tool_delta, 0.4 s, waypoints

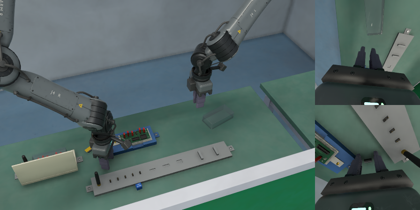R -187 956 690, 0 100 -1, -21 -1 -98, 37. L 144 852 878, 0 100 0, 31 0 -95, 17. Base. Camera 969, -1 70 71, 100 1 0

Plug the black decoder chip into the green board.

R500499500501500501483 L500499500500499499500 B500500500
